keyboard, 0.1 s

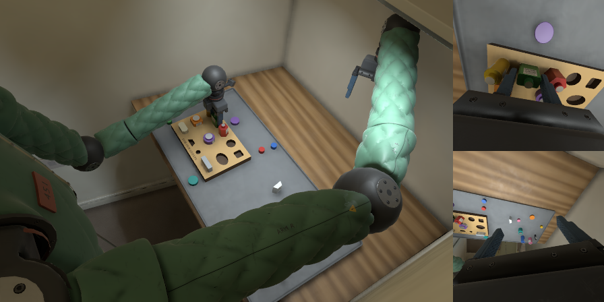R 411 718 678, -11 96 -25, 85 -3 -52, 110. L -50 1014 871, 0 100 -1, 50 -1 -86, 48. Camera 1085, -1 82 57, 100 1 0

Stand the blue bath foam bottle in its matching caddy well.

L> r8 z8
